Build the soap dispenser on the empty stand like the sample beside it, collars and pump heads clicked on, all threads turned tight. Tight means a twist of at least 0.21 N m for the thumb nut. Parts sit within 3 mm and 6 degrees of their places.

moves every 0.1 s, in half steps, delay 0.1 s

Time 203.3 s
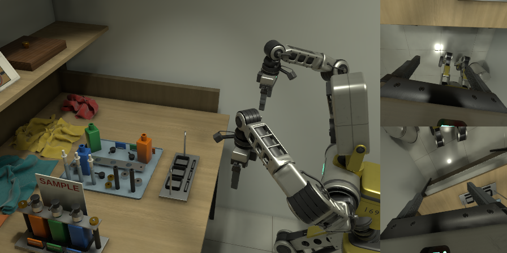C533 R580666549500600500461500408110e646635563 L547689464500600500539500592110e579653402

hold
R500496500 L500496500
R500490500e500490500 L500490500e500490500
R500480500e500476500 L500478500e500478500
R500468500e501466501 L500468500e500466500
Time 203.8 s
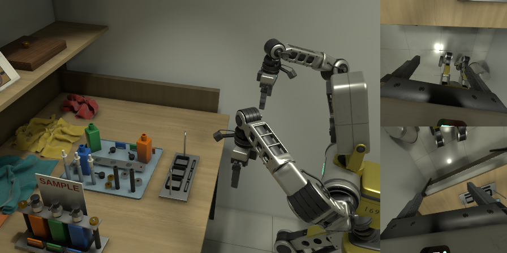C533 R580664549500600500461500408110e646633563 L547686464500600500539500592110e579651402

R500460500e500460500 L500460500e500460500
R500452500e499458499 L500452500e501456501
R500450500e497458497 L500450500e500456503
R500452500e499460499 L500452500e500458503
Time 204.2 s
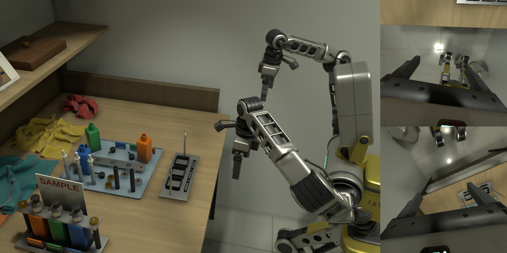C533 R580652549500600500461500408110e646624563 L547674464500600500539500592110e579641402

R500458500e499460499 L500458500e500460500
R500464500e500460500 L500464500e500460500
R500462500e500460500 L500462500e500460500
R500462500e501460501 L500462500e500460500
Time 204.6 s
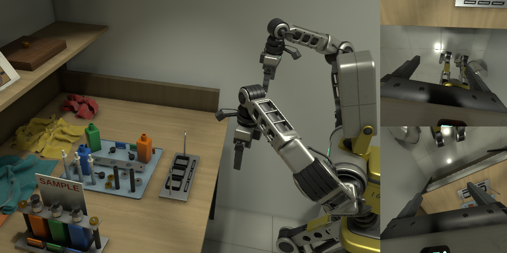C533 R580645549500600500461500408110e646615563 L547667464500600500539500592110e579632402

R500460500e500460500 L500460500e500460500
R500458500e500460500 L500458500e500460500
R500460500e500460500 L500460500e500460500
R500462500e500460500 L500462500e500460500
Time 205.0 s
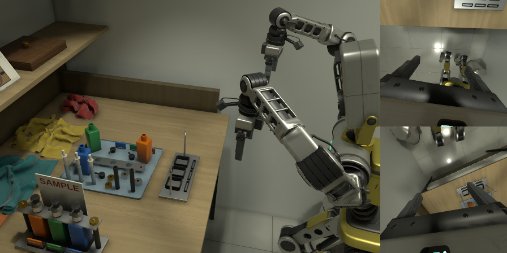C533 R580635549500600500461500408110e646606563 L547658464500600500539500592110e579623402

R500460500e500460500 L500462500e500460500
R500460500e500460500 L500460500e500460500
R500462500e500460500 L500462500e499462499
R500462500e500460500 L500460500e499460499
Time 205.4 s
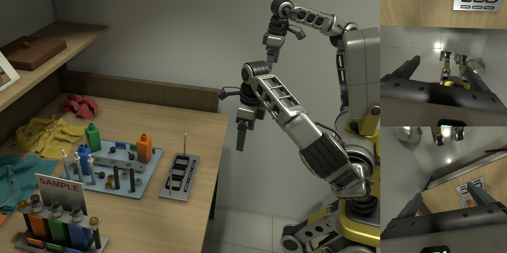C533 R580627549500600500461500408110e646597563 L547649464500600500539500592110e579615402

R500460500e500460500 L500462500e500460500
R500462500e500460500 L500462500e500460500
R500462500e500460500 L500462500e500460500
R500464500e500460503 L500464500e499462499
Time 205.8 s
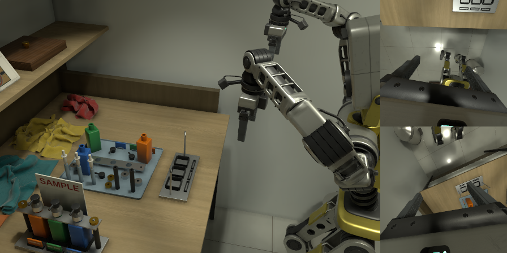C533 R580618549500600500461500408110e646589563 L547640464500600500539500592110e579606402

R500472500e503462506 L500474500e499464496
R500486500e503476503 L500484500e500478497
R500496500
hold
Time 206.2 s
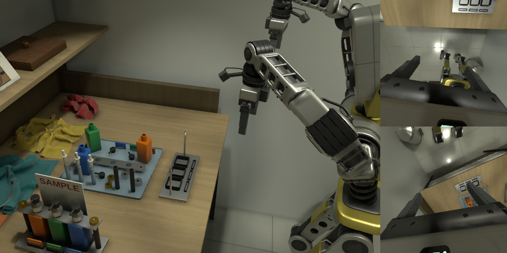C533 R580615549500600500461500408110e646583563 L547637464500600500539500592110e579601402

hold
hold
B501500498
B504500489
B509500474
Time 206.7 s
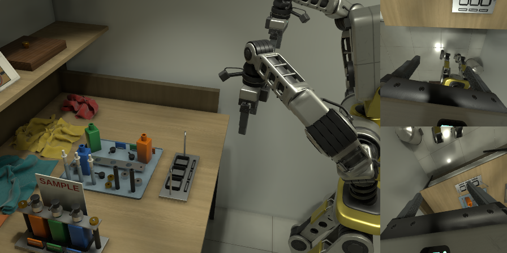C533 R580614550500600500460500408110e647583563 L547636465500600500540500592110e577601403

B514499458
R499500504 L499502504 B519499445
L499500504 B522499437
B524499432
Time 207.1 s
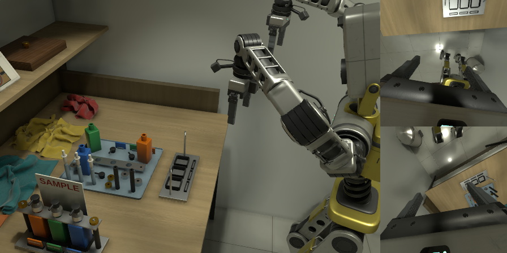C533 R585614565500600500446500416110e653583567 L538637486500600500554500584110e559601420

B524498432
R501500501 L501500501 B522499436
B519499444
B515499456
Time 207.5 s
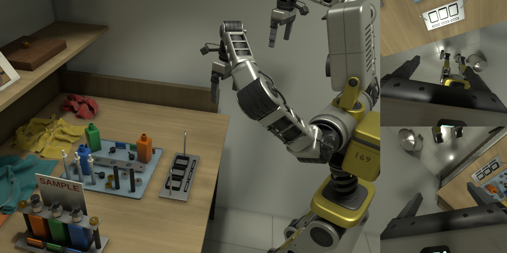C533 R594614582500600500431500428110e661583571 L533637514500600500569500572110e540601445

B511499471
R500498497 B505500486
R499498496 L499500496 B506500497
B515500501
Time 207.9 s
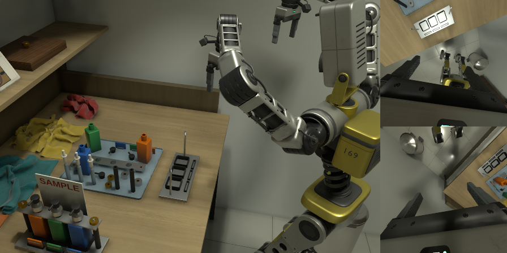C533 R597614586500600500427500432110e663583572 L532637522500600500573500568110e535601453

L497500500 B529500501
B542500500
B552500499
B559500499
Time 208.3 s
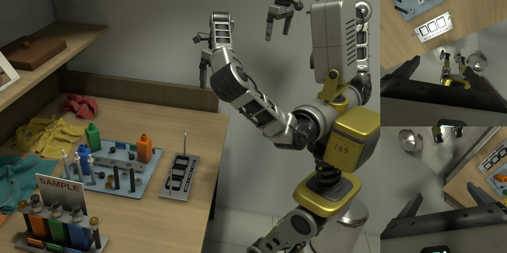C533 R585614599500600500427500432110e651583585 L520636534500600500573500568110e523601465

B562500499
B561500499
B558500499
B552500499
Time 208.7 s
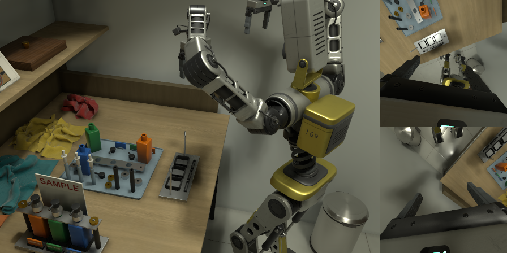C533 R569614617500600500427500432110e633583604 L504637552500600500573500568110e505601485

B543500500
B531500500
B518500500
hold
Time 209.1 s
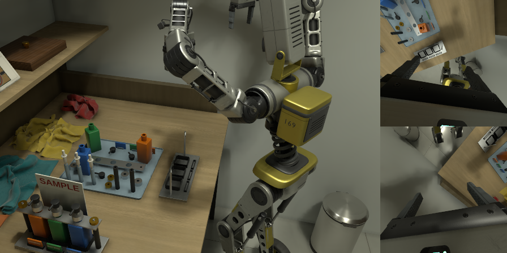C533 R556614630500600500427500432110e623583615 L491637566500600500573500568110e495601496

B500500505
B499500513
B500500522
R496502501 B500500530
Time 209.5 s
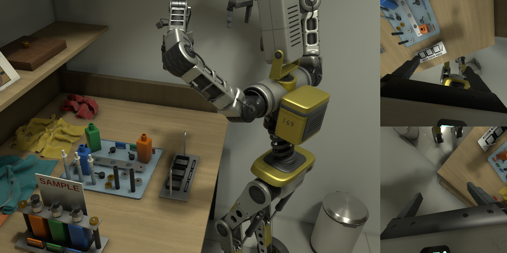C533 R553614628500600500429500429110e620583616 L491637561500600500571500571110e496601492

L500500497 B500500537
B501500544
B501500551
B500500557
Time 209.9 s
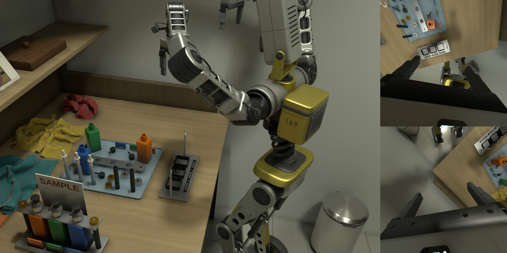C533 R542614621500600500439500421110e609583618 L489636547500600500561500579110e503601479

R499500499 B500500562
B500500567
B500500572
B500500576
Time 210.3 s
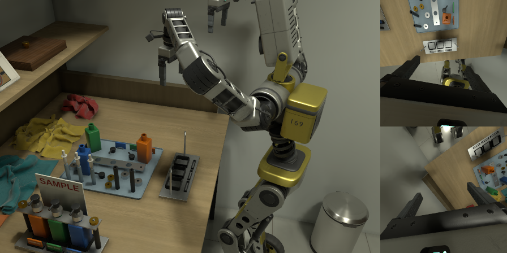C533 R526614608500600500457500410110e593583619 L489637524500600500543500590110e517601461

B500500578
L501500499 B500500580
B500500581
B500500582
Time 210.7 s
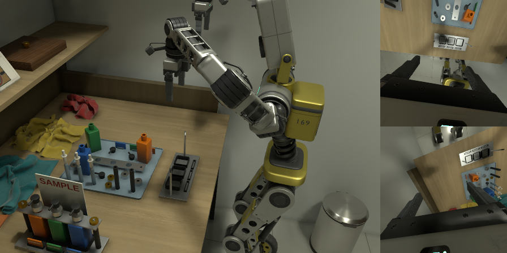C533 R512614591500600500477500403110e573583615 L494637501500600500523500597110e538601443

B500500581
B500500579
B500500577
B500500574
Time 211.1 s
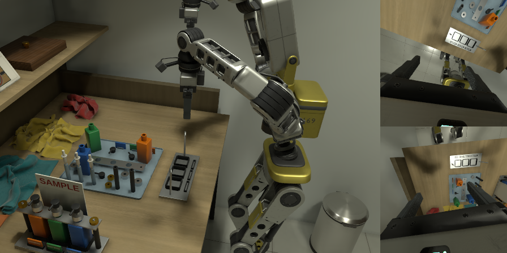C533 R502614568500600500501500400110e555583606 L506637477500600500498500600110e563601432

B500500571
B500500566
B500500561
B500500555
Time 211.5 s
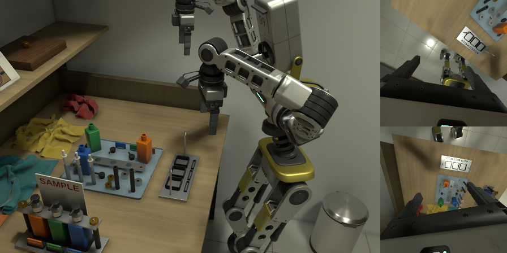C533 R497614545500600500525500403110e542583596 L523637457500600500475500597110e585601427

B500500548
B500500541
L499500501 B500500534
R500500503 B500500527
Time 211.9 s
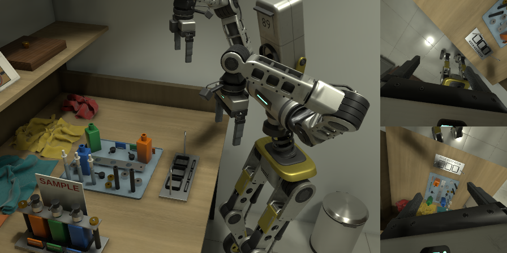C533 R497614533500600500536500407110e534583588 L533637449500600500464500593110e600601426

B500500519
B500500511
L499500501
hold
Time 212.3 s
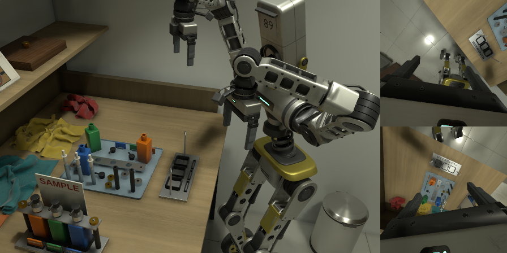C533 R498614528500600500541500409110e532583586 L538637446500600500459500591110e604601426

hold
hold
hold
R496512504500508500500e490506510
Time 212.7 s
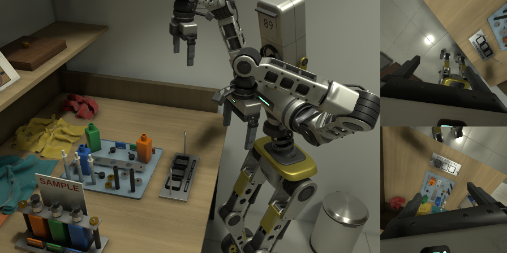C533 R498614528500600500541500409110e533583586 L537637446500600500459500591110e604601426

R490528510501518499491e478512520
R482550519500530497500e465520533
R475570523500544497491e454532544
R466592531501558496500e442546553
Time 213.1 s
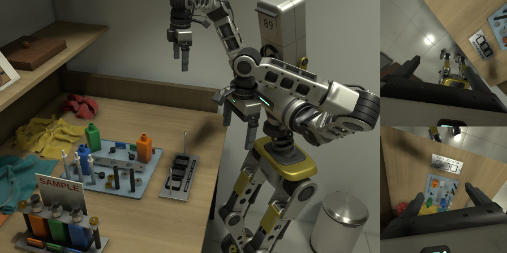C533 R493627532502600500513500401092e525588593 L537637446500600500459500591110e604601426

R462606536500568494491e437558558
R459612538499572496500e442564558
R459614538499574496490e454564553
R461614537499574496500e459566550
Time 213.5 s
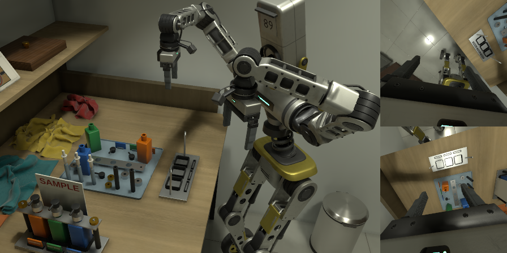C533 R485649540505600498466500406073e513601606 L537637446500600500459500591110e604601426

R461614537497574494491e464568548
R458614537496574496500e469572548
R458614537497574497495e475578545
R458614537497574497500e481578543
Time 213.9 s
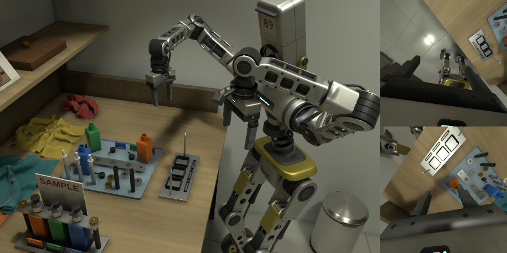C533 R476675548506600492421500438059e506618616 L537637446500600500459500591110e604601426

R458614537496574499500e488570538
R458612537496572499500e492568534
R458614537494570500500e495562525
R461616531494564500500e496556518
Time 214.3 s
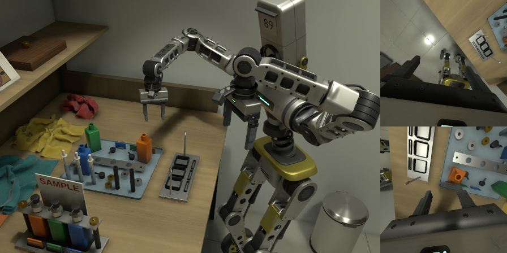C533 R467700556502599487401500489059e504633623 L537637446500600500459500591110e604601426

R468616527496552501500e493556510
R478608520497536500500
R486596511499524501500
R493578504
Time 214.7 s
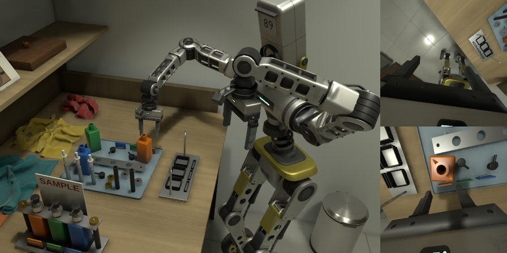C533 R461724560497599485402500519059e502643623 L537637446500600500459500591110e604601426

R499556501
R500532500500500500500e496520496
R500514500e501518504
hold
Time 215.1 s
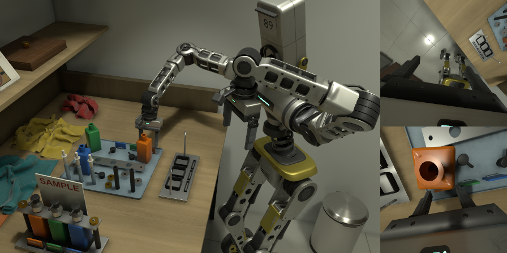C533 R461733561497599485402500520059e501648622 L537637446500600500459500591110e604601426

hold
hold
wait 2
R499518499
R499534499
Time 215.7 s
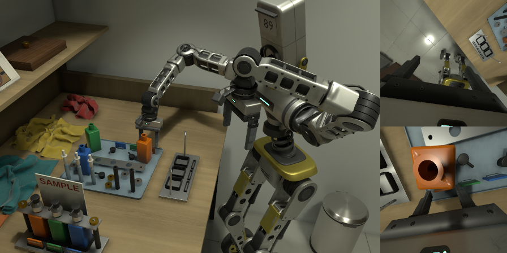C533 R461733561497599485402500520059e500648622 L537637446500600500459500591110e604601426

R500536500
R499530501499500501500
R500518500
hold
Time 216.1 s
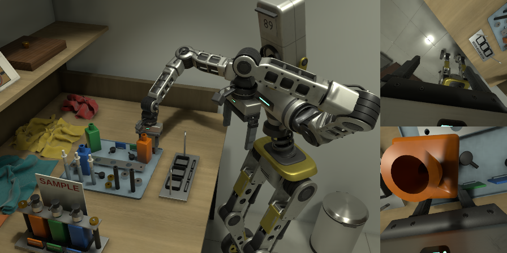C533 R461740560497599484402500520059e499651621 L537637446500600500459500591110e604601426

hold
R500500500500500500483
hold
hold
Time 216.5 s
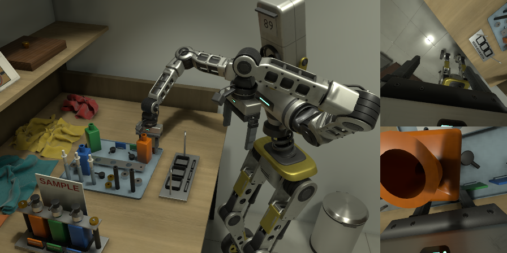C533 R461740560496599484402500520049e499651620 L537637446500600500459500591110e604601426

hold
hold
R500500500500500500504
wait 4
R500488500
R500472500
R500446500
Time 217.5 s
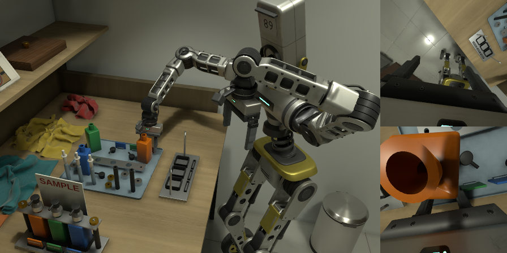C533 R461737560496599484402500520049e500650621 L537637446500600500459500591110e604601426

R501424499500502500500
R507406493499506499500
R511398483499512499500e511462511
R525410466497526497500e507464504
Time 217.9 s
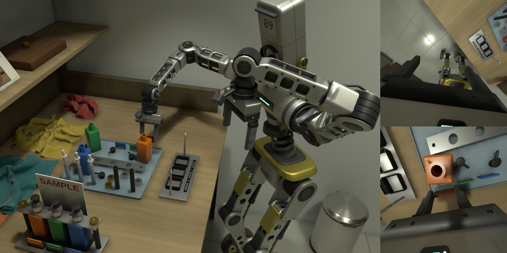C533 R463715558495598483404500528049e503643625 L537637446500600500459500591110e604601426

R539432449494540497500e501470496
R552464430492554500500
R559494418492562500500
R563518413490566501500
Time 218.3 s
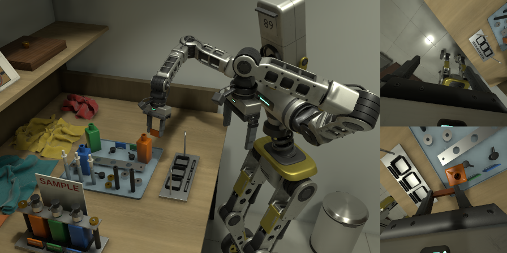C533 R473709544489598481419502559049e501638621 L537637446500600500459500591110e604601426

R563534416490568501500
R563542419490568504500e461526425
R560544419490566504500e461550408
R562544418492568506500
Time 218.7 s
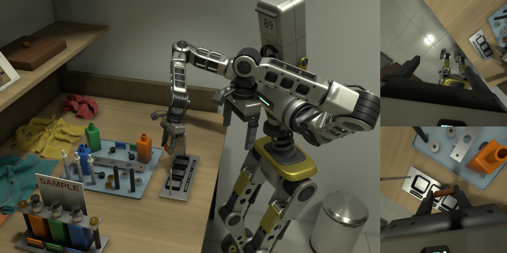C533 R488718524476596484463506593049e493643604 L537637446500600500459500591110e604601426

R564546415490572507500
R562546420492568509500
R553544432493558507500
R542538449497544506500
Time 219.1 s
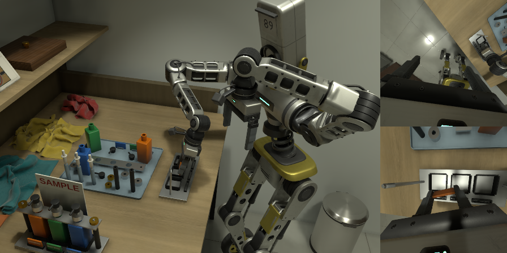C533 R500727509465594492504510599049e490653575 L537637446500600500459500591110e604601426

R528530466499532504500
R517520480499518501500
R507514493
R501508499500502500500
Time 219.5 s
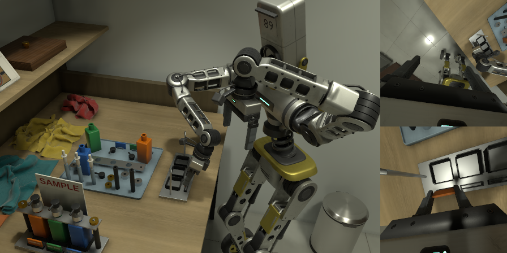C533 R504732504463593497519510598049e492659565 L537637446500600500459500591110e604601426

hold
hold
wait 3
R500504500
R501510501
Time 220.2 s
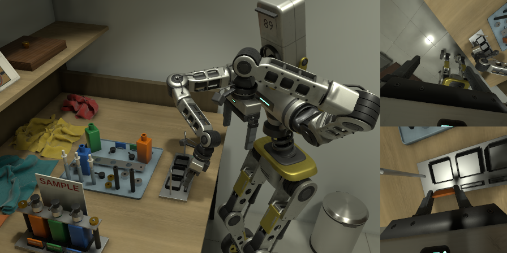C533 R504733504463593498520510597049e492659565 L537637446500600500459500591110e604601426

R503512500
R501508499
R500504500
R501502501
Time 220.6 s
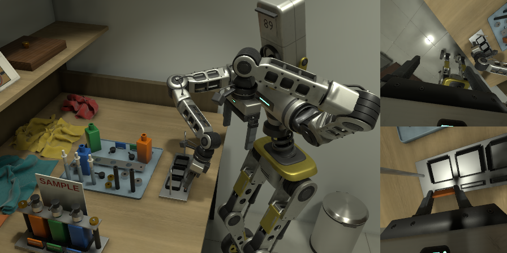C533 R504735504463593498520510597049e492660565 L537637446500600500459500591110e604601426

R503502500
R503502500
R501502501
R501502504
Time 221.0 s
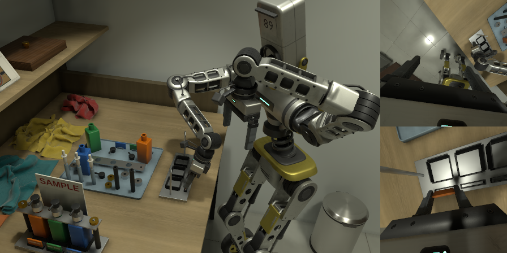C533 R505735504463593498520510597049e492660565 L537637446500600500459500591110e604601426

R503502506500498494500
R500504503503498486500e496494513
R499506499505498477500
R499506499507500476500
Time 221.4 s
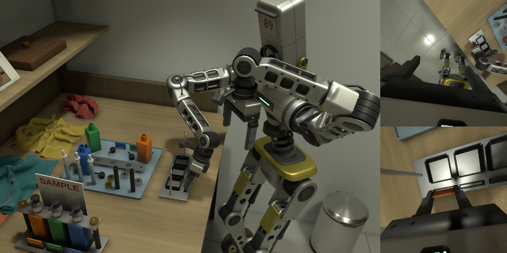C533 R505736504470595499519508598049e492660567 L537637446500600500459500591110e604601426

R497506497505500477500
R497506497504498482500
R499506499
R500506500500500497500
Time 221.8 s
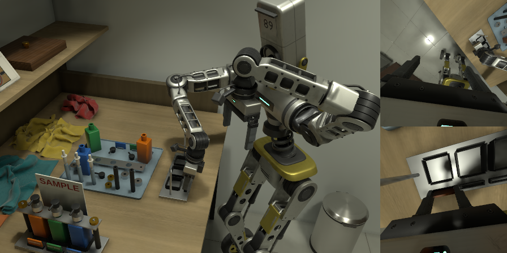C533 R504737504484599502519501598049e492661568 L537637446500600500459500591110e604601426

hold
hold
R500500500501500501511
hold
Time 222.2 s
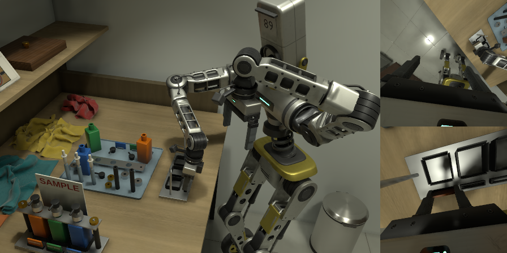C533 R504738504485599503519500598051e492661568 L537637446500600500459500591110e604601426

hold
hold
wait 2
R499488501
R499472501
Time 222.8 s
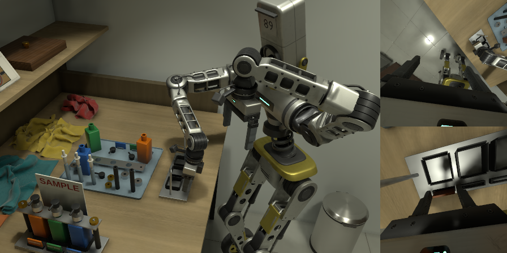C533 R504737504485599503519500598060e492661568 L537637446500600500459500591110e604601426

R497450503500498500500
R492430506500496500500
R477420517500488497500
R461420531500478497500e492448554 Le501500499
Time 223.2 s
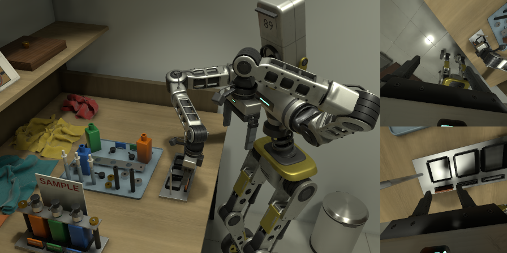C533 R503725505485599502517500599060e490653573 L537637446500600500459500591110e604601426

R442430547500466497500
R427442560500456494500
R416452568500452494500
R411456573501448496497
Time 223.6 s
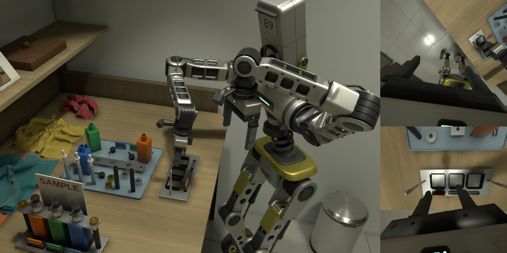C533 R489710516488599498489501599060e490646592 L537637446500600500459500591110e604601426

R410460574501446496500
R409466576503446494500
R407476577504444496500
R407484577503444497500
